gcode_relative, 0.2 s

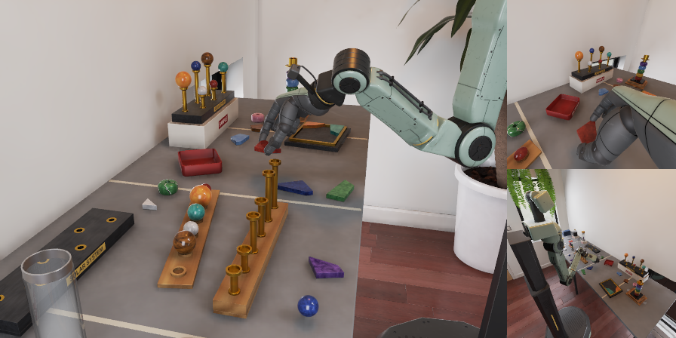R 558 64 103, 50 14 -85, 34 -94 5, 33, tips 21 20 149, 19 90 150, 8 54 76, -13 52 68. Base. Camera 431 1057 452, 14 -91 -38, -99 -16 0

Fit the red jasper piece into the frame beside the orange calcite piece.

G91 G1 X-17.3 Y-49.9 Z-4.5 A0.0 B0.0 C-5.4 S18.1
